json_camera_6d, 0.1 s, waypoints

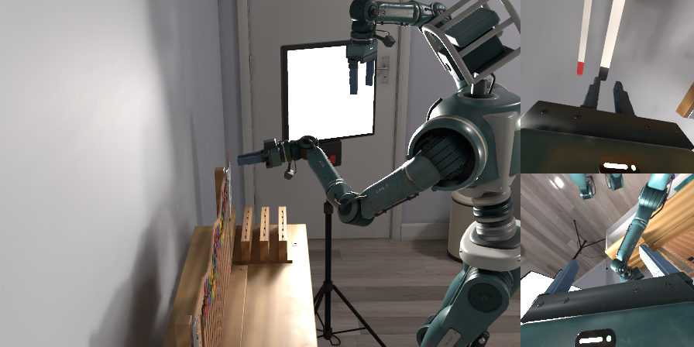R 288 -249 1862, 3 94 35, -49 32 -81, 110. L -57 -41 2008, -98 18 8, -1 35 -94, 25. Base. Camera 849, -3 -94 -35
{"right": {"position": [0.288, -0.249, 1.862], "rotation": [0.872, 0.147, -0.467, -0.489, 0.315, -0.813], "gripper": 0.110}, "left": {"position": [-0.057, -0.041, 2.008], "rotation": [0.195, 0.920, 0.340, -0.009, 0.348, -0.937], "gripper": 0.025}, "base": [0.000, 0.000, 0.000]}

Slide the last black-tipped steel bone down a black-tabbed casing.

{"right": {"position": [0.288, -0.249, 1.862], "rotation": [0.872, 0.147, -0.468, -0.489, 0.315, -0.813], "gripper": 0.110}, "left": {"position": [-0.077, -0.039, 2.018], "rotation": [0.202, 0.917, 0.344, -0.010, 0.353, -0.936], "gripper": 0.025}, "base": [0.000, 0.000, 0.000]}
